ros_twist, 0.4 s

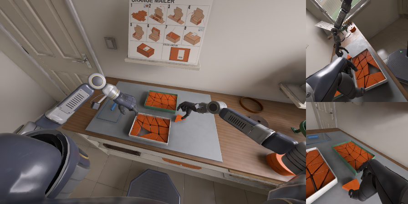R 531 -78 79, -22 40 -89, 88 47 0, 36, tips 15 11 125, 15 82 125, 7 44 75, -10 40 66, -22 39 60. L 389 213 188, 0 0 -100, -10 99 0, 35, tips 15 -12 125, 15 -81 125, 7 -44 74, -10 -40 66, -21 -39 59. Base. Head 13 50. Camera 109 18 668, 63 14 -77, 23 -97 0

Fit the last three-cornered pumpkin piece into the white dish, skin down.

right_twist: {linear: {x: 0.001, y: 0.001, z: 0.000}, angular: {x: 0.00, y: 0.00, z: 0.00}}
right_gripper: {position: 0.036}
right_thumb: {thumb_x: 0.000, thumb_y: 0.000, thumb_z: 0.000}
right_index: {index_x: 0.000, index_y: 0.000, index_z: 0.000}
right_middle: {middle_x: 0.000, middle_y: 0.000, middle_z: 0.000}
right_ring: {ring_x: 0.000, ring_y: 0.000, ring_z: 0.000}
right_little: {little_x: 0.000, little_y: 0.000, little_z: 0.000}
left_twist: {linear: {x: -0.002, y: 0.093, z: 0.042}, angular: {x: 0.00, y: 0.00, z: 0.71}}
left_gripper: {position: 0.035}
left_thumb: {thumb_x: 0.000, thumb_y: 0.000, thumb_z: 0.000}
left_index: {index_x: 0.000, index_y: 0.000, index_z: 0.000}
left_middle: {middle_x: 0.000, middle_y: 0.000, middle_z: 0.000}
left_ring: {ring_x: 0.000, ring_y: 0.000, ring_z: 0.000}
left_little: {little_x: 0.000, little_y: 0.000, little_z: 0.000}
cmd_vel: {linear: {x: 0.000, y: 0.000}, angular: {z: 0.000}}
head: {pan: 0.00, tilt: 0.00}
